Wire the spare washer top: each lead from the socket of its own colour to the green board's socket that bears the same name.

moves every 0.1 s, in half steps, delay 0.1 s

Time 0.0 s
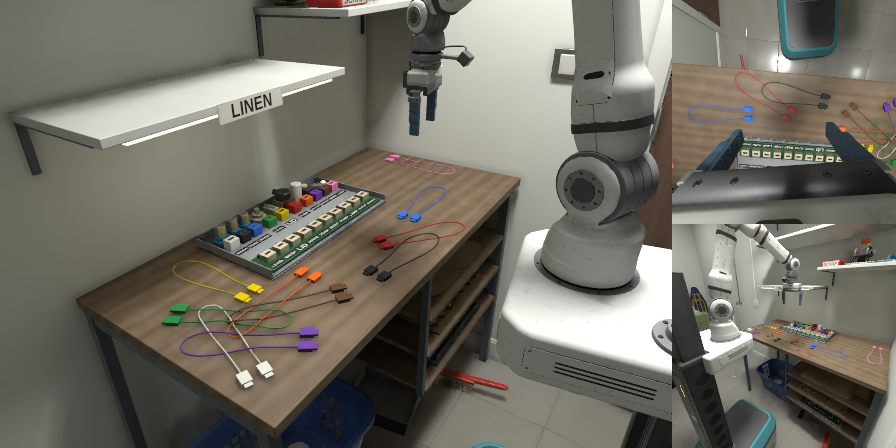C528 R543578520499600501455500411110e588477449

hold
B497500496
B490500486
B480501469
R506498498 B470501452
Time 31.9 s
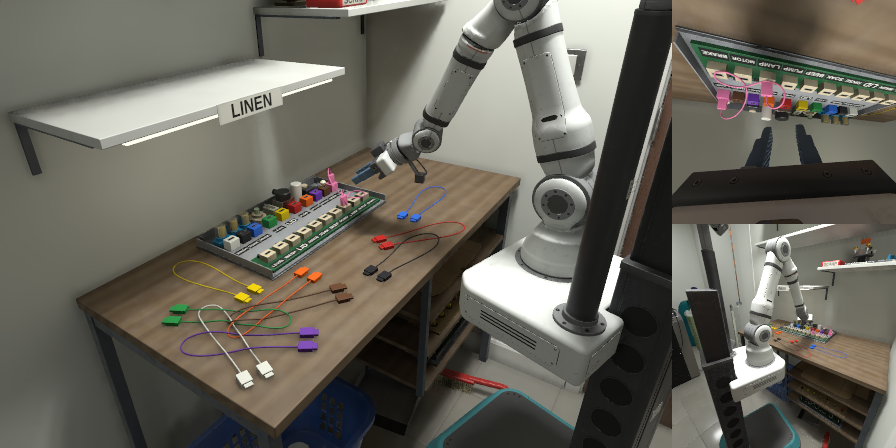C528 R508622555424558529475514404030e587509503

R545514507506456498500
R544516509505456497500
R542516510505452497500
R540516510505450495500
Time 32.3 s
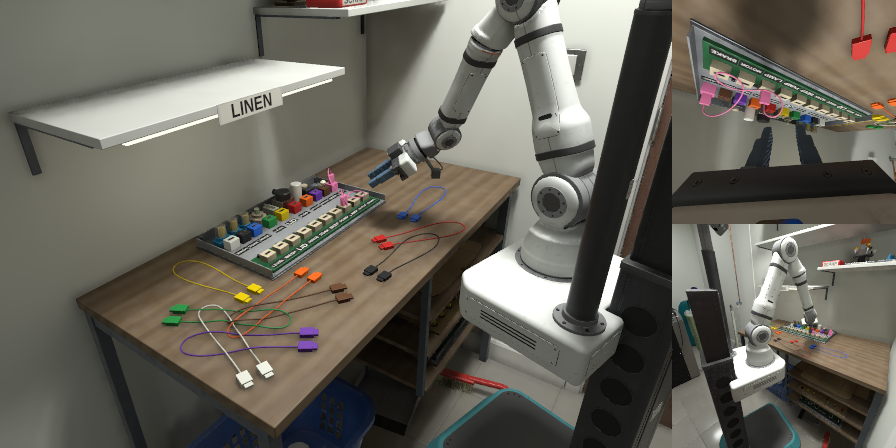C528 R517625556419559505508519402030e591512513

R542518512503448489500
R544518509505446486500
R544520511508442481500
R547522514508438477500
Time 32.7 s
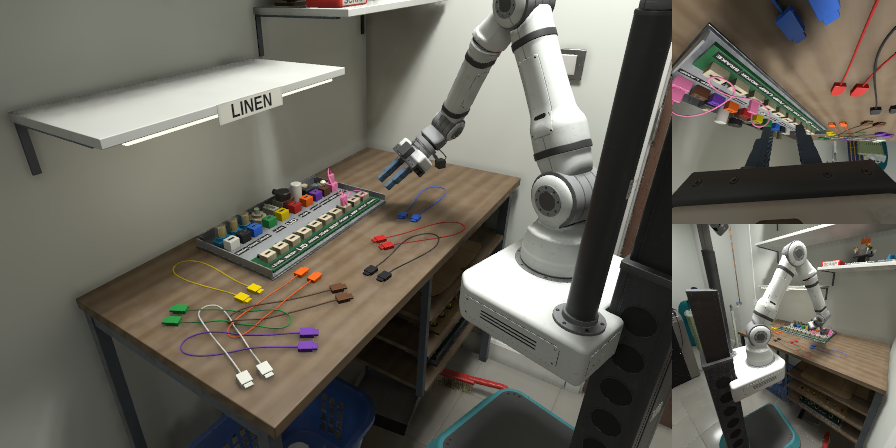C528 R527629559429567476547520414030e592516522

R550526518509436471500
R553532521510440466500
R545544523506452469500
R532556520500466475500
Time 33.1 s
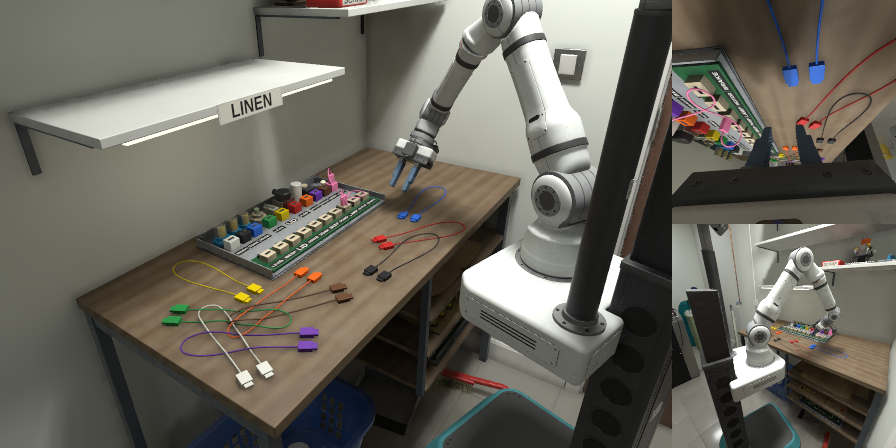C528 R536635563457580458579511440030e589520528

R517556510493482483500
R505544503494494491500
R501522498
R499506498500500500500
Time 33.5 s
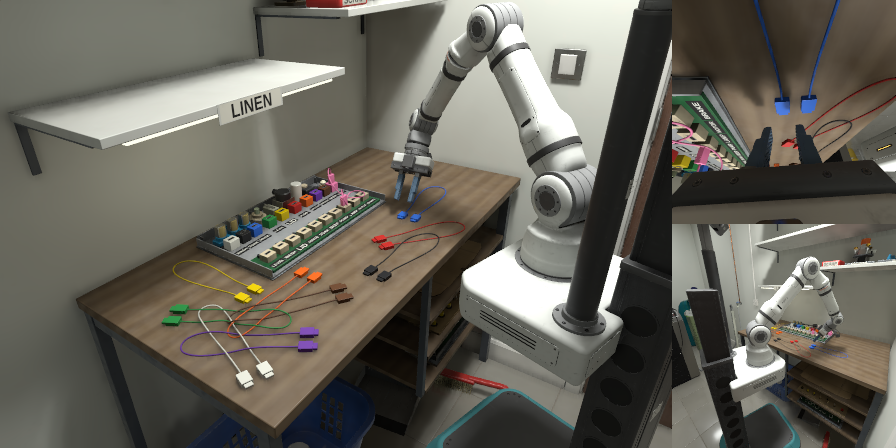C528 R540646565471582450586500450030e584529538

hold
hold
R501520504
R503540505502502499500
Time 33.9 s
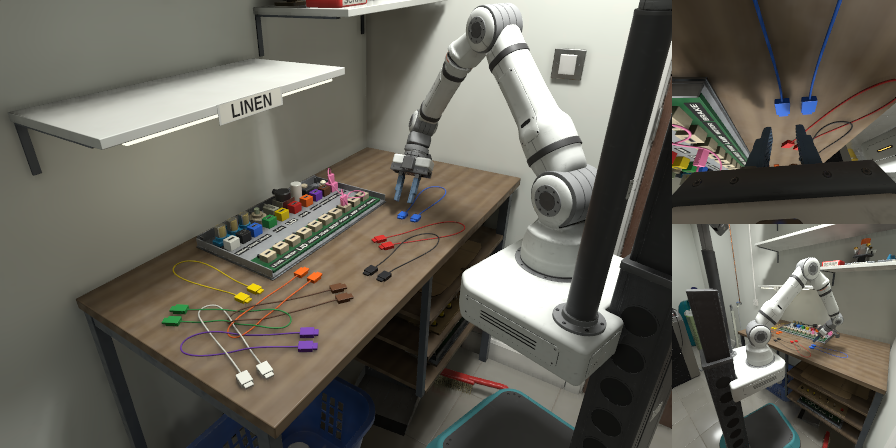C528 R540646565471582451586500450030e584529538

R501546504
R500538500
R500522500
hold
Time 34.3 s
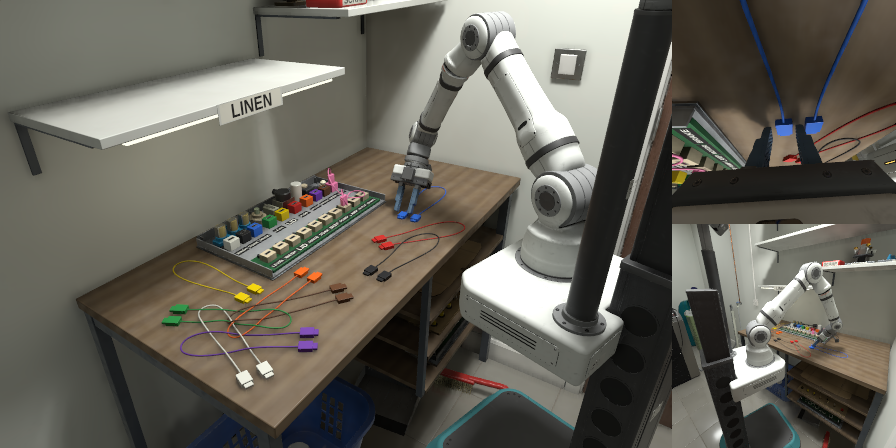C528 R540656565471582451586500449030e582534543

hold
R500498500502500499469
hold
hold
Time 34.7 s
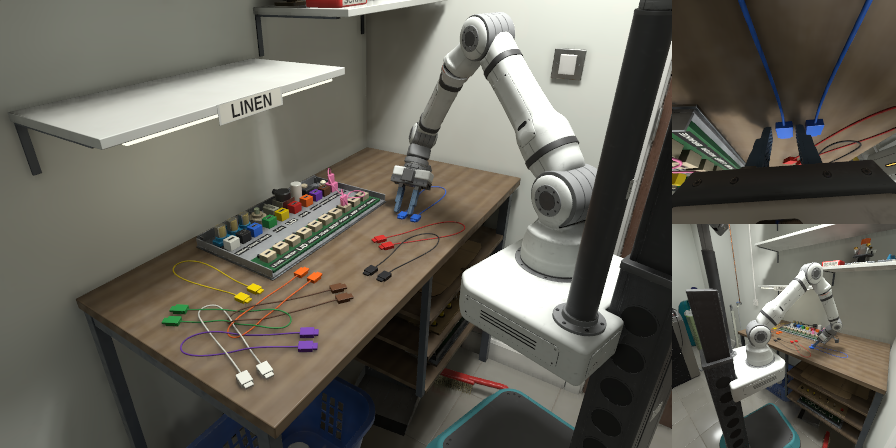C528 R540655565471583452586501449022e582534542

hold
hold
hold
R500480500502500501500
R500456500507500504500
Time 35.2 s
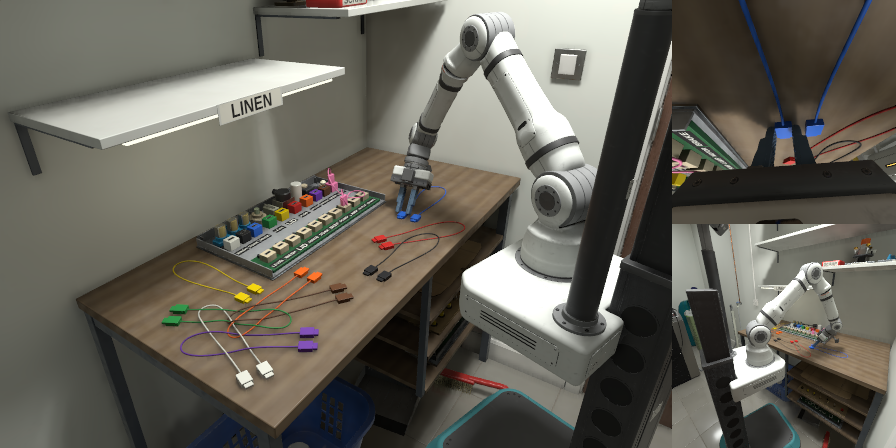C528 R540655565471583452586501449021e582533541

R497430495512498505500
R487416489519494508500
R463414477534484512500
R442420461549472514500
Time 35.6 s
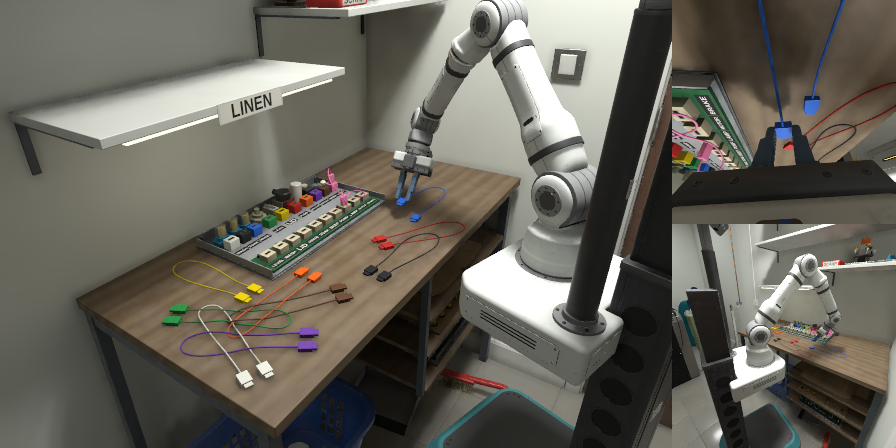C528 R538640564468587462587511452021e586520526

R432432456558466516500
R432444460560466517500
R431452466562466517500
R430456469562464517500
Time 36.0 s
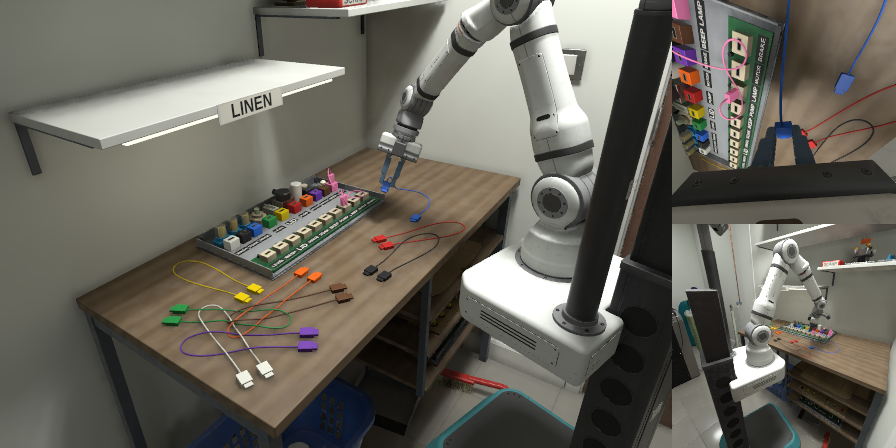C528 R523626555463593493592535485020e589509504

R425462474562464517500
R419470484564464516500
R409480493566466514500
R404494496565468510500
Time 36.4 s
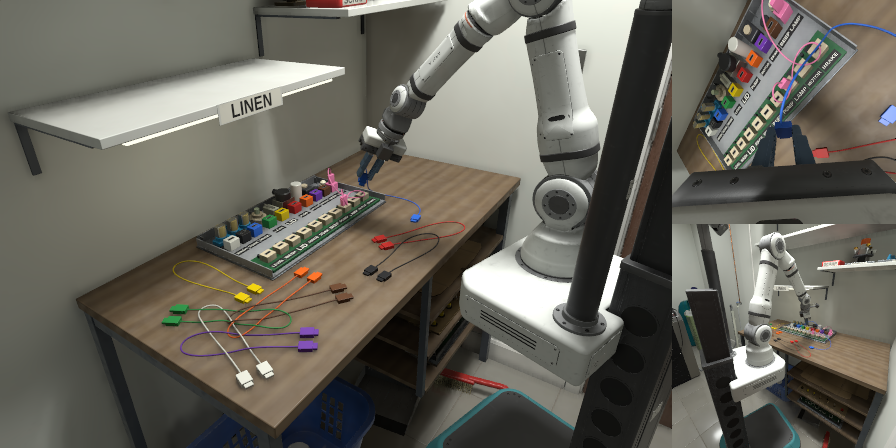C528 R506618551451584525586542530020e588507494

R399514492566468505500
R395528480565468504500
R402544458560468501500
R416554439551468499500
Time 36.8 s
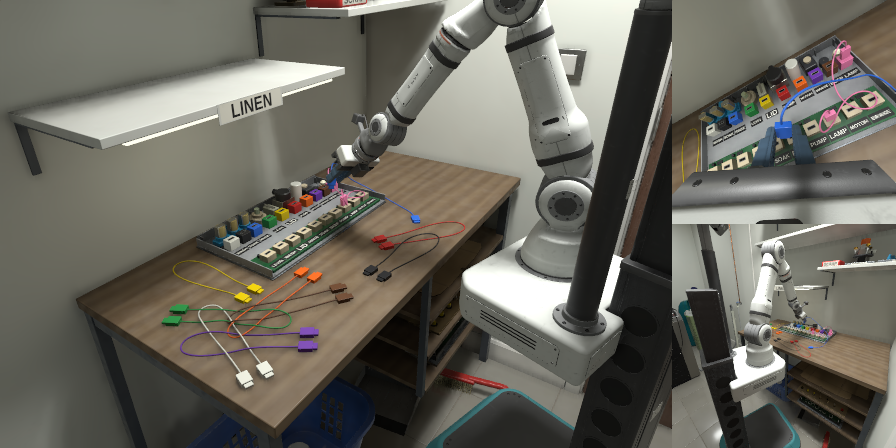C528 R487621548441567546575524561020e576511495

R435556434536472497500
R454554442521480494500
R472546458509488494500
R485536475501494496500
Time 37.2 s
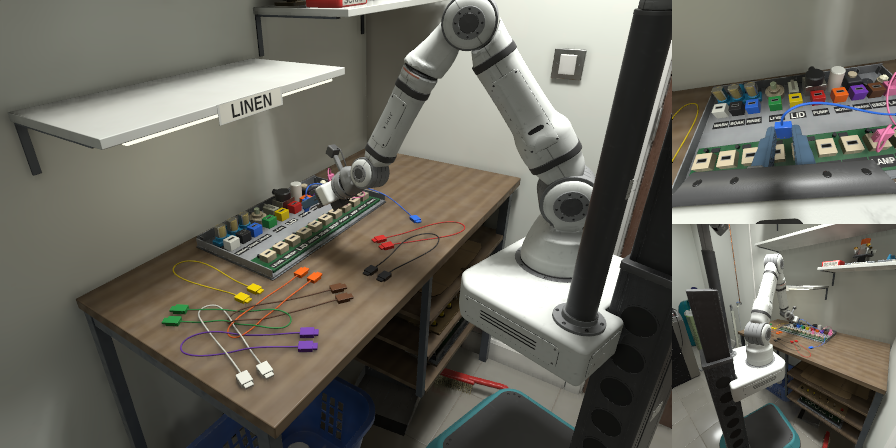C528 R472634534433555550561501579021e555522492

R493520489499498498500
hold
hold
hold
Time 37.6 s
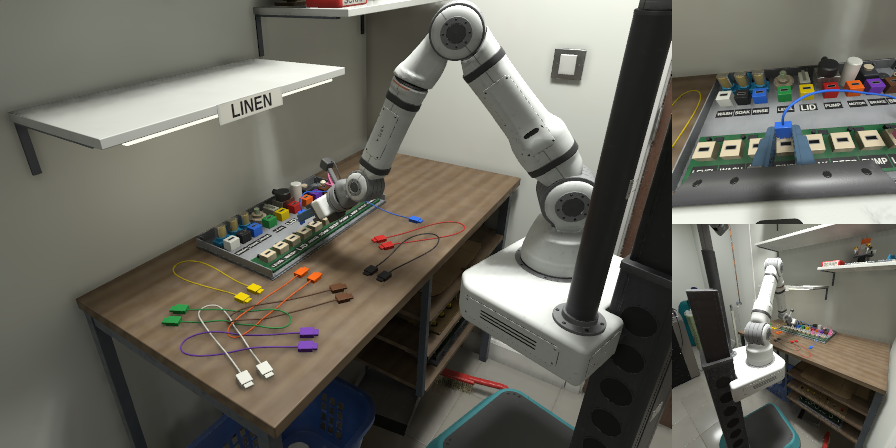C528 R470638532433555549559500580021e553524492

hold
hold
hold
hold
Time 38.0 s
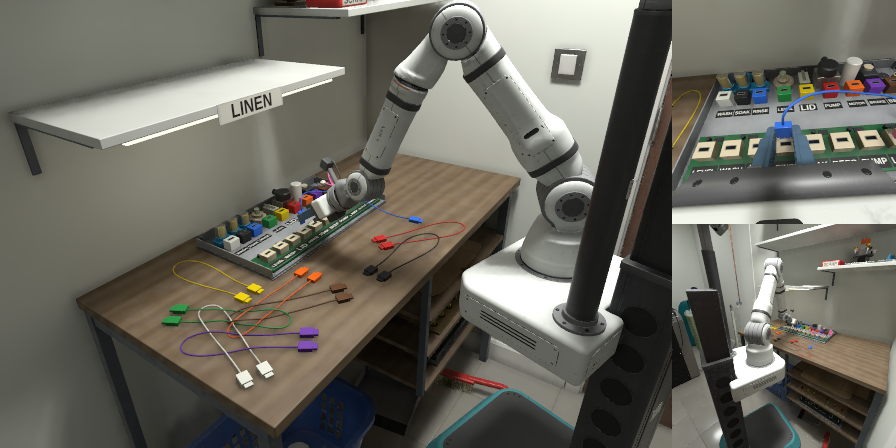C528 R471638532433556549559500580021e553524492

hold
R502510499
R503520497
R503524497
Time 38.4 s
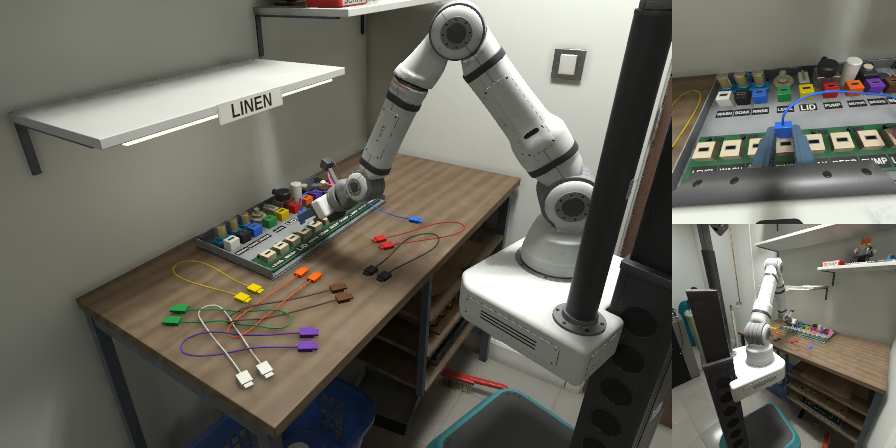C528 R471639532433555549560500580021e552525492

R501520498
R500516500
R500514500
R500518500
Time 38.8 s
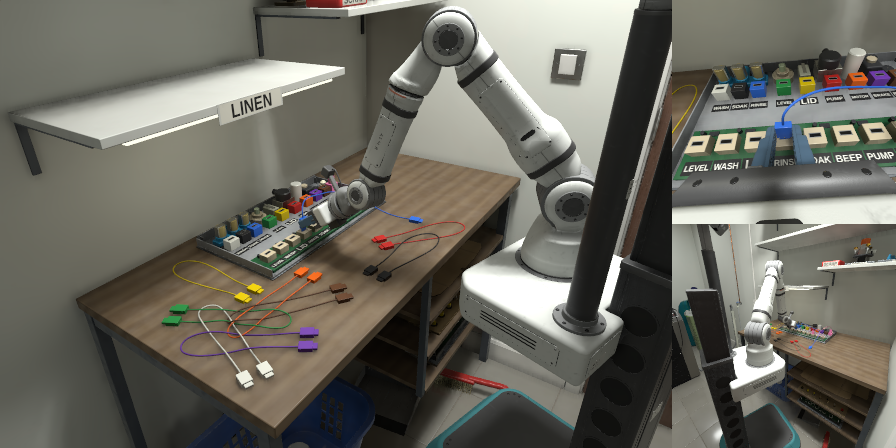C528 R471643532433555549560500580021e549527493

R500524500
R500526500
R500526500
R500528500
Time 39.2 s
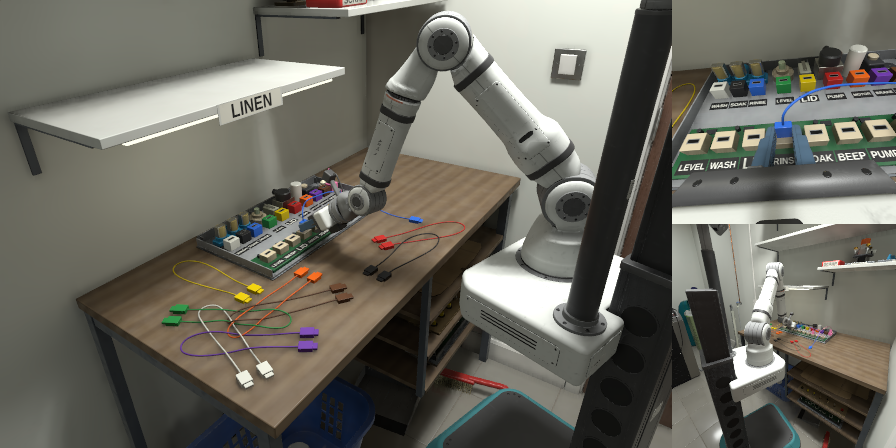C528 R471645532432553550560500580020e547529493

R500526500
R500512500
R500500500
R502496499
